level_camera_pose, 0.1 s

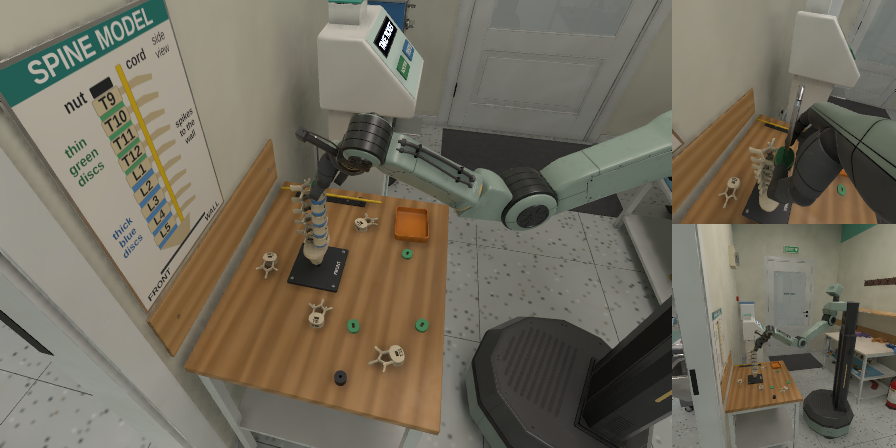R -47 531 653, -45 89 5, 22 6 97, 20, tips 22 29 129, 23 83 131, 8 53 81, -13 50 72. Base. Camera 825, -1 71 71, 100 1 0
R488633413455589505522506597020t500500500i500500500m500500500r500500500 B500500500

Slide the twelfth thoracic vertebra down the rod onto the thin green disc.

R489633413455589505522506597022i500501500m500500504r500499504
